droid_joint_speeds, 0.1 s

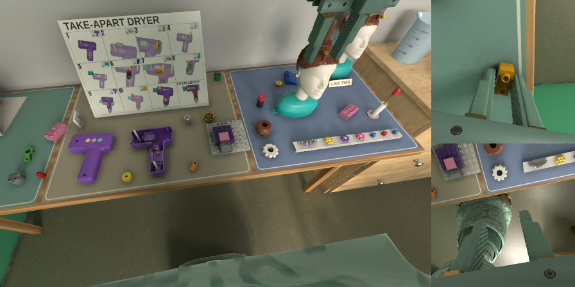R joints 133 52 -103 110 154 -119 97, 438 -243 351, 0 0 -100, 2 -100 0, 39. L joints 80 77 -101 64 120 -72 -103, 407 638 22, 0 1 -100, -95 31 1, 19. Torso joints 285. Base. Head -9 57. Camera 157 -10 546, 53 -8 -84, -15 -99 0

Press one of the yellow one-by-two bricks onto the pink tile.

[0.00, 0.00, 0.00, 0.00, 0.00, 0.00, 0.00, 0.65, 0.00, 0.00, 0.00, 0.00, 0.00, 0.00, 0.00, 1.00, 0.000, 0.000, 0.000, 0.00, 0.00, 0.00]
